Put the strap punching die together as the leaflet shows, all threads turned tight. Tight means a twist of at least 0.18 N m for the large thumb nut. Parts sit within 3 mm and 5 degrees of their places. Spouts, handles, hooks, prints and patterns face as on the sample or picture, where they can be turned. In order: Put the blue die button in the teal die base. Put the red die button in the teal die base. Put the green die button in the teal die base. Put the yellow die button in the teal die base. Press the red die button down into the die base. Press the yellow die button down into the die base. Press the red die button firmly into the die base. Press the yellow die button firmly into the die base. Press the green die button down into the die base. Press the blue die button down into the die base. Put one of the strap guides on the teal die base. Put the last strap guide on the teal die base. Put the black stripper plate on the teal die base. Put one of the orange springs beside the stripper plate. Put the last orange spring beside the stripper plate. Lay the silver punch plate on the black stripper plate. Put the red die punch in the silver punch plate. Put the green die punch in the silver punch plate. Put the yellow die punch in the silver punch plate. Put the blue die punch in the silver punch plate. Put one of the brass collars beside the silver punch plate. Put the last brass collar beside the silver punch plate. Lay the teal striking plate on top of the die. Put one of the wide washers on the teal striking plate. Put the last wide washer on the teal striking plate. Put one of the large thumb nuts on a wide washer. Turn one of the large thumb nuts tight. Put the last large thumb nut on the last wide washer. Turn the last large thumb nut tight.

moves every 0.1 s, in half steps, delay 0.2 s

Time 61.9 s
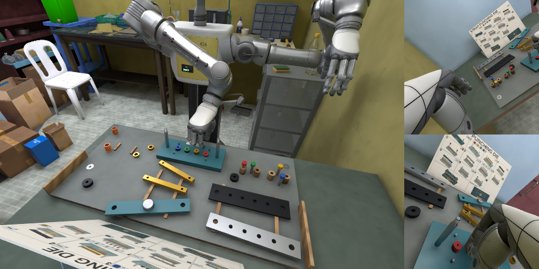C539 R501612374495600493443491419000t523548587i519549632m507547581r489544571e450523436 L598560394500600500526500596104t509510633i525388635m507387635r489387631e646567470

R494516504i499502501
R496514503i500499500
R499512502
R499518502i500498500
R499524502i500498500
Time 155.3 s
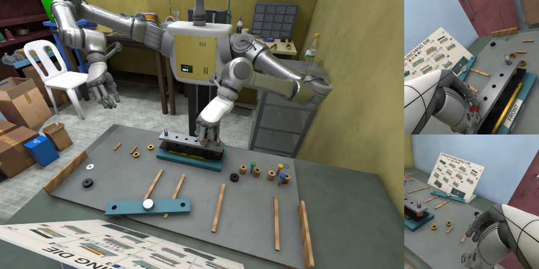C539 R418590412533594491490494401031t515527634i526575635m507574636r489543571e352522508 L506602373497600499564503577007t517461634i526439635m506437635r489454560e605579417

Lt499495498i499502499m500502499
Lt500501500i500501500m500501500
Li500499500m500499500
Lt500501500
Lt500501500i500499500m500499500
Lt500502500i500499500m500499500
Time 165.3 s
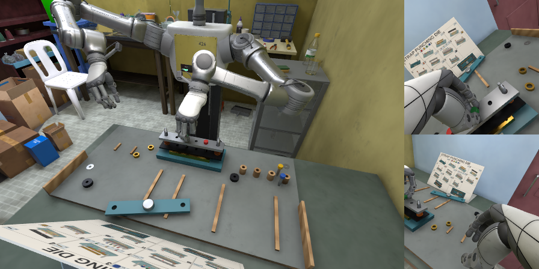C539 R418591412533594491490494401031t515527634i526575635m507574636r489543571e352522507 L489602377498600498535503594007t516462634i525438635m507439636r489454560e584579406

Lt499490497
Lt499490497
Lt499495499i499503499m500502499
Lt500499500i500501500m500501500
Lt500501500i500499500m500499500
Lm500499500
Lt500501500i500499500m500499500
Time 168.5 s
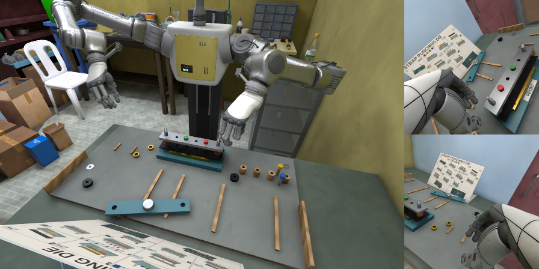C539 R418590412533594491490494401031t515527634i526575635m507574636r489543571e352522508 L528595365498600499568502573024t515469634i526429636m507429636r489456571e618569426

L596522470499528497500
L598522470499528497500
L592520472501528498500
L582518476500524500500
L559520483498518499500
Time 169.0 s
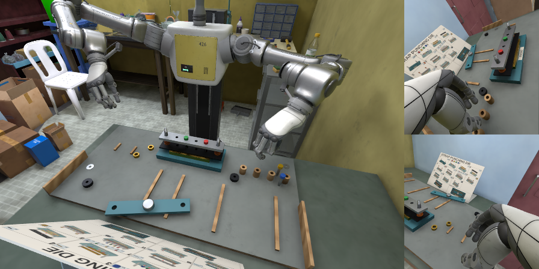C539 R418590412533594491490494401031t515527634i526575635m507574636r489543571e352522507 L554602357499600500585501552024t515469634i526429636m507429636r489456571e629565437

L535524492499510497500
L514520498
L504510502501502498500
hold
hold
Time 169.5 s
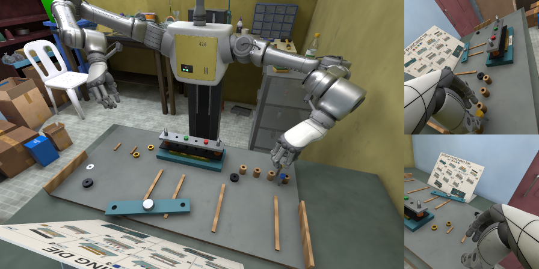C539 R418590412533594491490494401031t515527634i526575635m507574636r489543571e352522507 L565607354499600500591500542024t515469634i526429636m507429636r489456571e630567439

L499496502
hold
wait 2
L497496501
hold
hold
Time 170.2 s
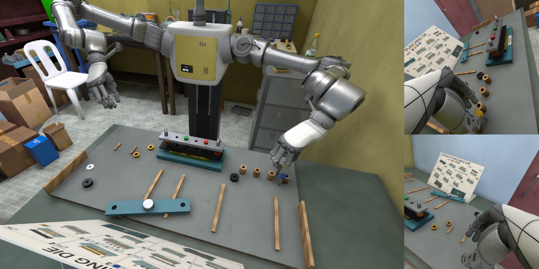C539 R418590412533594491490494401031t515527634i526575635m507574636r489543571e352522507 L565607354500600500591500542024t515469634i526429636m507429636r489456571e630567438

hold
L500508504
L500518504
L500520504
L499518502
L499510502
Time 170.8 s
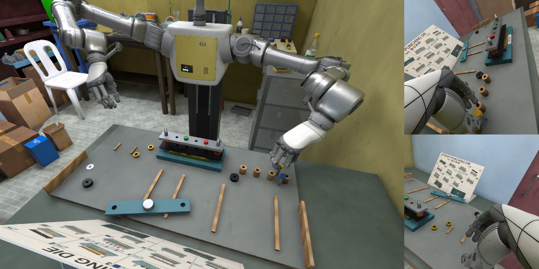C539 R418590412533594491490494401031t515527634i526575635m507574636r489543571e352522507 L565609354500600500591500542024t515469634i526429636m507429636r489456571e629568439

hold
hold
Lt500499500i500503500m500502500
Lt501496500i500506500m500505500
Li500506500m500505500
Lt501496501i500506500m500506500
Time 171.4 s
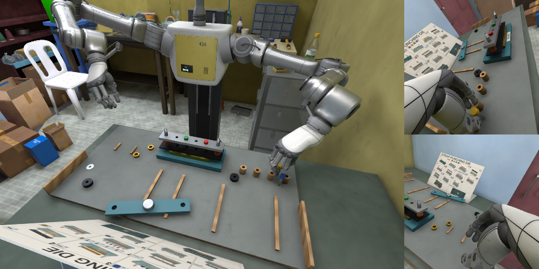C539 R418590412533594491490494401031t515527634i526575635m507574636r489543571e352522507 L565612354500600500591500542022t515469634i526431636m507430636r489456571e630569439

Lt501497501i500506500m500506500
Lt501496500i500506500m500506500
Lt501494500i500507500m500506500
Lt501496499i500502499m500501499
Lt501492497i499503498m500502498r500500499
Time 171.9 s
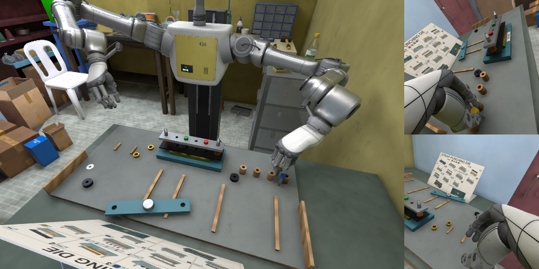C539 R418590412533594491490494401031t515527634i526575635m507574636r489543571e352522507 L565612354500600500591500542009t516464635i526439636m507439636r489456571e630569439

Lt501487496i498505497m500504497r500500497
Lt501487495m500506497
L498494504t501488496i498507497r500500497
L498488504t501489496m499506497r500500497
L498468504t501489497r500500497
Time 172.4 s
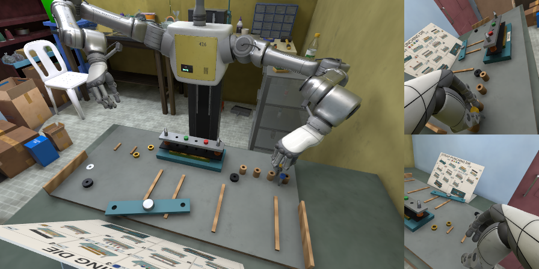C539 R418591412533594491490494401031t515527634i526575635m507574636r489543571e352522507 L565612354500600500591500542007t516462634i526439636m507439635r489456569e630569439

L494446504t501489497r500500497
L473426512500496500500t501488497i499507498m500505498r500499497
L449418520500490500500t501488497r500499497
L424430526500486500500t501488497r500499497
L406450531500482500500t501489497r500499497
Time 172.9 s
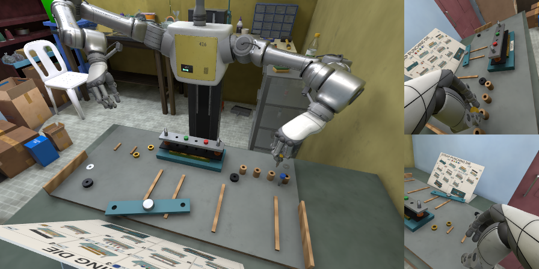C539 R419590412533594491490494401031t515527634i526575635m507574636r489543571e352522507 L561600355500600500590500544007t516462634i526439636m507439635r489456564e629565438

L397464536500480500500t501489497e473494468
L395468535500482500500t501489496r500499499e464496459
L395468535499482502500t501488496r500499499
L395468535499480502500t501488496
L396468538499480502500t501489497
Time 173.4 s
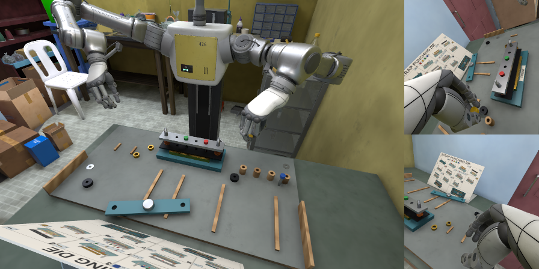C539 R418591412533594491490494401031t515527634i526575635m507574636r489543571e352522507 L535588363501600500582499558007t516462634i526440636m507439635r489454561e623562431

L397470536499482502500t501489497
L397472536499482502500t500489497
L401480533502482501500t501488497
L420512529502486501500t501488497
L443542522499490502500t501488497
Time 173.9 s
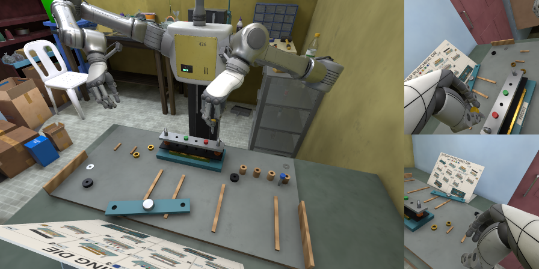C539 R418591412533594491490494401031t515527634i526575635m507574636r489543571e352522507 L508580371500600500570500572007t516462634i526440636m507439635r489454560e607562416

L472554513499494502500t501489496
L491550505t501489496
L501530503t500489496
Lt500489497
Lt500489497
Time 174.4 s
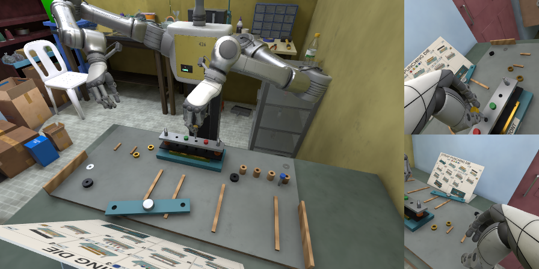C539 R418591412533594491490494401031t515527634i526575635m507574636r489543571e352522508 L497591375500600500565500576007t516462634i526440636m507439635r489454560e597568410

Lt500489497
Lt500488497
Lt500488497
L502498501t500488496
L504498502t500488496
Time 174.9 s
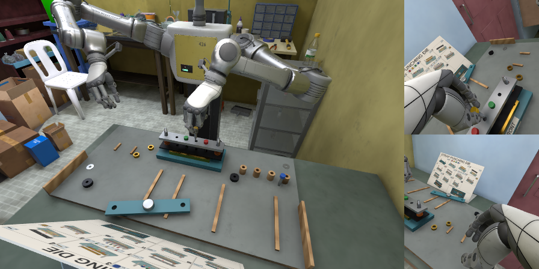C539 R418591412533594491490494401031t515527634i526575635m507574636r489543571e352522508 L497591375499600500565500576007t516462635i526440636m507439635r489454560e597570410

Lt500488496
Lt500489496
Lt500489496
Lt500489497
L502500501t500489497
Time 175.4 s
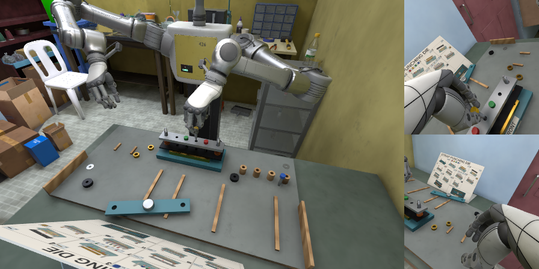C539 R418591412533594491490494401031t515527634i526575635m507574636r489543571e352522508 L497591375499600500565500576007t516462634i526440636m507439635r489454560e597569411

L504502502t500489497
L504506502t500488496
L502506501t500488496
L501506503t500488496
L501508503t500489497
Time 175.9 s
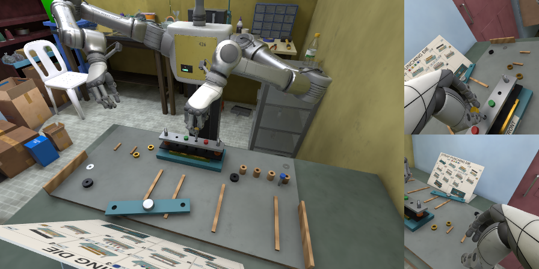C539 R418591412533594491490494401031t515527634i526575635m507574636r489543571e352522508 L497593375499600500565500576007t516462634i526440636m507439635r489454560e598570411

L501510503t500489497
L502508501t500489497
L502510501t500488496
L501512503t500488496
L501518503t500488496
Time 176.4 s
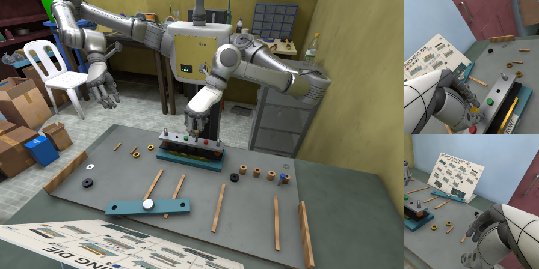C539 R418591412533594491490494401031t515527634i526575635m507574636r489543571e352522508 L498595375499600500565500576007t516462634i526440636m507439635r489454560e598572411

L501526503t500489496
L501528503t500489496
L501522503t500489497i498507497
L501514503t500489497
R501498503 Lt500489497
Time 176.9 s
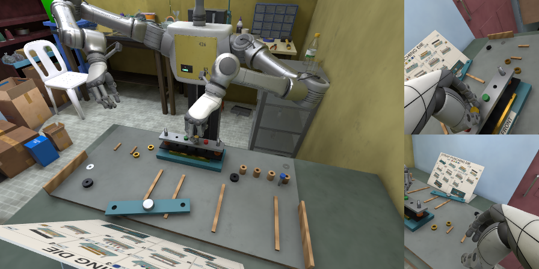C539 R418591412533594491490494401031t515527634i526575635m507574636r489543571e352522508 L497601375499600500565500576007t516462634i526440636m507439635r489454560e598575412

Lt500488497
Lt500488497
Lt500488497
Lt500494498i499504499m500502499
Lt500500499i500501500m500501500
